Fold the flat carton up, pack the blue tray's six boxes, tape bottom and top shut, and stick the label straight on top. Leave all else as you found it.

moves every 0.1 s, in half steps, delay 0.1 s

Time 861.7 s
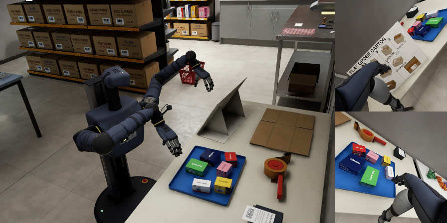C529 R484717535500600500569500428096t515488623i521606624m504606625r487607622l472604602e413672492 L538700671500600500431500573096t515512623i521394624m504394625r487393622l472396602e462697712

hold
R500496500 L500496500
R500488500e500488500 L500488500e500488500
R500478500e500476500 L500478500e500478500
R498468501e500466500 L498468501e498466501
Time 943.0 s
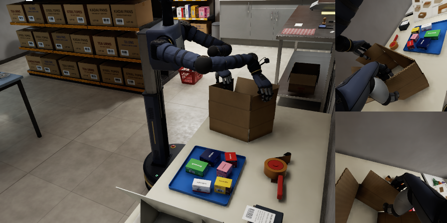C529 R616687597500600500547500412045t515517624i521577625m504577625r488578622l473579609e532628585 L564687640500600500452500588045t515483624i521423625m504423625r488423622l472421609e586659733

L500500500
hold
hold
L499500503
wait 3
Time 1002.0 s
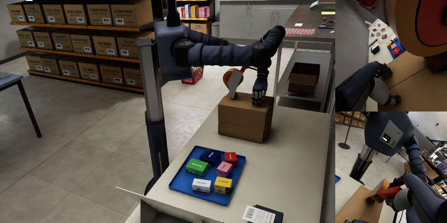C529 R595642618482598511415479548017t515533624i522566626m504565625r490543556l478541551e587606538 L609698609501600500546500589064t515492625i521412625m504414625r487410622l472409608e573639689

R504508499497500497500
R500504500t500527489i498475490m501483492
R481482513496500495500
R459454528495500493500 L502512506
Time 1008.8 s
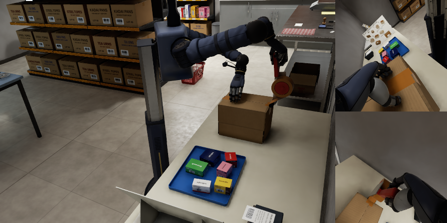C529 R627640603493600504587508451017t516533624i523565626m507565625r490543556l478541551e581578538 L581698626500600499546501589069t515495624i521411625m504411625r487410622l472409608e562643717

R465498521491500488500 Lt498502500
R465500521491500488500
R463502522491500486500t501529488
R465502521489500483500
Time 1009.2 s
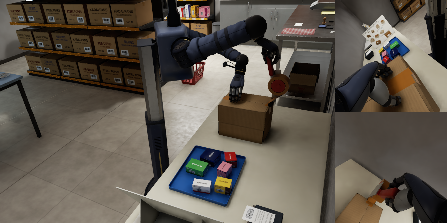C529 R620639607506600497587493451017t516532624i523564626m507564625r490543556l478541551e582574543 L581698626500600499546501589069t515495625i521411625m504411625r487410622l472409608e562642717

R467504520489500483500 Lt498503500
R467504520491500486500
R468502518495500493500
R472500517 Lt498503499
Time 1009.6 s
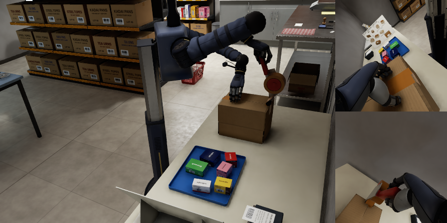C529 R613640611517598491585481451016t515532624i523563625m507563625r490543556l478541551e583573551 L581698626501600499546500589069t515494625i521411625m504411625r487410622l472409608e563642717

R484502510 Lt498504499
hold
Lm500495501
hold
L499510504503500501500t499502500
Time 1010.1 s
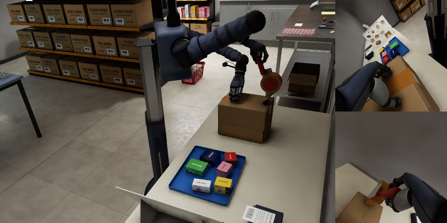C529 R610640612516598491585481451016t515532624i523563625m507564625r490543556l478541551e584572553 L581698626500600499546501589071t514496624i521411625m504410625r487410622l472409608e562643717

R502506495500498500500 L488494513496492501500
R501510491e497498492 L471480525488484502500t500502500m500496501
R500508494501498502500 L452490537480472503500t501499501m500501500
R499506498 L434518547472462506500m500504499
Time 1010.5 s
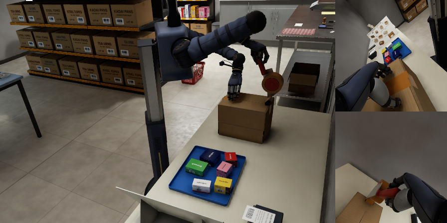C529 R611641611517598492586481452017t515532624i523563625m507563624r490543556l478541551e583572551 L575696630500600491535509593075t514498624i521411625m504406626r487410622l472409608e554644727

R500506500499500504500 L425534553468458505500t501498500m500504499
L420548556469458507500t507499500e364510590
R502506499501500504500 L417560558467456510500t513502502e360504576
R502506499501500504500 L427544550464456507500t504501500m500501500
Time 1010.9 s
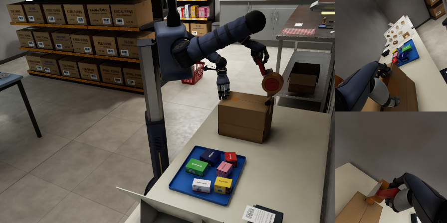C529 R611641611516598492586482452017t515532624i523563625m507563624r490543556l478541551e583572551 L559703640503595468504532595071t514495624i521410625m503408625r487410622l472409608e527646746

R501506497502500506500 L435554538470464506500
R501506497502500506500 L456564525481472505500
R503506497503500508500 L482578502490484502500
R500506500503500509500 L505582485496494501500
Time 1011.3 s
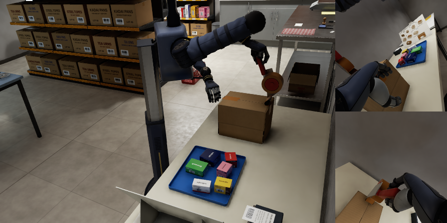C529 R611640611514599493586484452017t515532624i523563625m507564624r490543556l478541551e583572550 L549717645509588454484547587070t515496624i521410625m504411625r487410622l472409608e506651749

R484508508503500509500 L518560481
R468508518503498509500 L521534486
R458508524 L512514493
R452510526502500506500t503529488i499481493m498484493e504494528
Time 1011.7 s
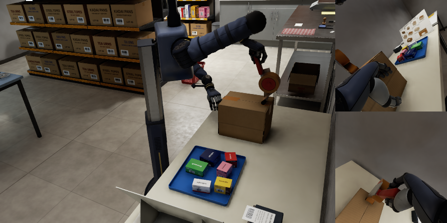C529 R606640614511599494587487452017t515532624i523563625m507564624r490543556l478541551e583572552 L552726642509588454483547587070t515496624i521410625m504411625r487410622l472409608e507659743

R452510526e498482537
R452510526e492472541
R452508526e493480539
R456508525i496483494m498484493e500494534
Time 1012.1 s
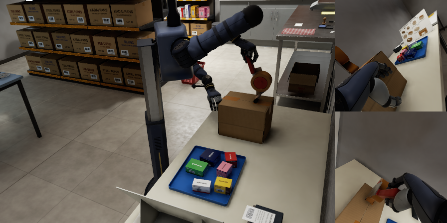C529 R596640619512599494587487452017t516531624i525563625m507564625r490543556l478541551e582567561 L552726642509588454483547587070t515496624i521410625m504411625r487410622l472409608e507659743

R473508514e502502518
hold
R497510499i498481493m500485494
hold
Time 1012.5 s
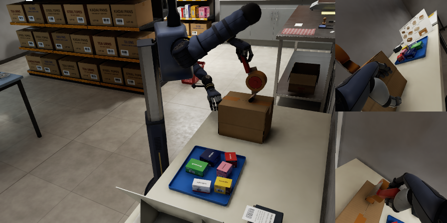C529 R593640621511599494587487452017t516532624i524563626m505563624r490543556l478541551e582566564 L552725642509588454483547587070t515496624i521410625m504411625r487410622l472409608e507659743

hold
hold
Ri496482493m498484492
L502500499
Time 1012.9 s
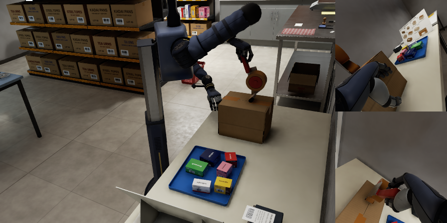C529 R592640621512599494587487452017t516532624i525563625m506564625r490543556l478541551e582566564 L552725642509588454483547587070t515496624i521410625m504411625r487410622l472409608e507659743

hold
Rm500486494 L502500499
hold
hold
R482508496
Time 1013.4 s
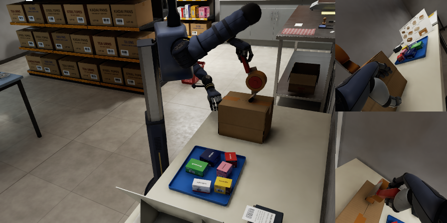C529 R592640621511599494587487452017t516532624i525563625m505564624r490543556l478541551e582566564 L552725642509588454483547587070t515496624i521410625m504411625r487410622l472409608e507659743

R464508494
R452508503
R449508517 L500500500
R449508525e489482546
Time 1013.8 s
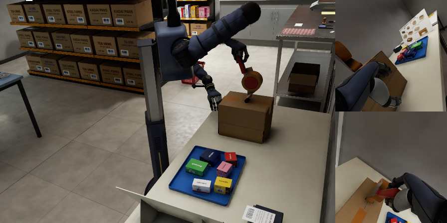C529 R584640622512599495587487452017t516532624i525563625m506564624r490543556l478541551e581565568 L552725642509588454483547587070t515496624i521410625m504411625r487410622l472409608e507659743

R451508528e480470550
R450508527e484480549
R450508527
R452508526e502514542
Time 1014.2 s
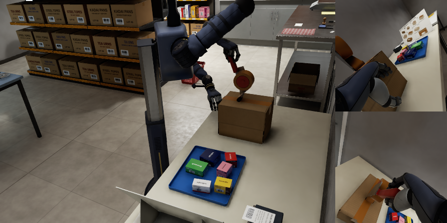C529 R573640628512599494587487452017t516532624i525563625m506564624r490543556l478541551e577560580 L552725642509588454483547587070t515496624i521410625m504411625r487410622l472409608e507659743

R456508525e503518537
R473508514
R489508504
hold
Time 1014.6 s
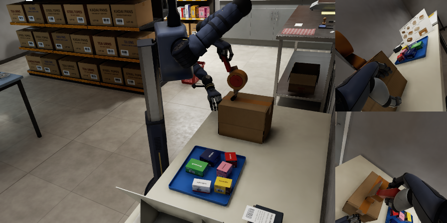C529 R568640631512599494587487452017t516532624i525563625m506564624r490543556l478541551e577561585 L552725642509588454483547587070t515496624i521410625m504411625r487410622l472409608e507659743

hold
R522484486503500508500e496480459
R546458475503500509500e487460422 L500498506
R553438470e483460412 L494486532
